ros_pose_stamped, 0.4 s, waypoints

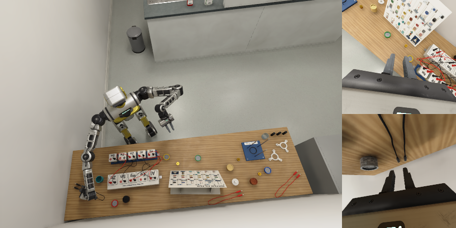R 381 -642 863, -63 -44 -64, 58 -82 0, 23. L 470 220 1118, 64 -1 -77, -1 -100 0, 23. Base. Camera 907 4 2467, -37 20 -91, 56 82 -5
right_pose: {position: {x: 0.3811, y: -0.6416, z: 0.8630}, orientation: {x: 0.864, y: 0.274, z: -0.403, w: 0.128}}
right_gripper: {position: 0.0229}
left_pose: {position: {x: 0.4701, y: 0.2203, z: 1.1185}, orientation: {x: 0.940, y: -0.004, z: 0.342, w: 0.002}}
left_gripper: {position: 0.0233}
base: {forward: 0.0000, left: 0.0000, turn_left: 0.000}

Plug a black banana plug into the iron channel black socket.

right_pose: {position: {x: 0.3168, y: -0.6804, z: 0.8223}, orientation: {x: 0.865, y: 0.270, z: -0.403, w: 0.126}}
